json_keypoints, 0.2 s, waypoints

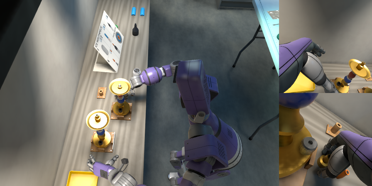R 513 -379 18, 0 1 -100, 98 -17 0, 41, tips 15 18 125, 24 74 126, 6 74 125, -10 40 66. L 517 231 403, 7 -76 -64, -100 -9 0, 96, tips 15 12 123, 21 -106 124, 4 -106 125, -13 -107 122. Base. Camera 347 674 1522, 2 -59 -81, -100 -6 2
{"right": {"points": [513.1, -379.5, 138.3, 482.9, -373.5, 18.3, 543.0, -384.1, 18.2], "thumb": [15.2, 17.8, 124.6], "index": [24.1, 73.7, 125.7], "middle": [6.1, 73.9, 125.2], "ring": [-9.8, 39.9, 66.1]}, "left": {"points": [509.3, 322.3, 480.2, 459.7, 225.2, 403.5, 575.2, 236.0, 403.0], "thumb": [15.1, 12.0, 123.1], "index": [21.1, -105.7, 124.2], "middle": [4.0, -106.2, 125.3], "ring": [-12.5, -106.9, 121.5]}, "base": [0.0, 0.0, 0.000]}

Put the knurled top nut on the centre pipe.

{"right": {"points": [513.1, -378.7, 138.0, 490.4, -375.4, 18.0, 536.0, -382.8, 18.1], "thumb": [15.3, 25.1, 124.7], "index": [24.1, 63.9, 125.7], "middle": [6.1, 65.7, 125.2], "ring": [-9.9, 40.2, 65.8]}, "left": {"points": [508.9, 322.1, 480.7, 459.6, 225.6, 403.1, 575.1, 236.1, 403.3]}, "base": [-0.2, 0.3, 0.000]}
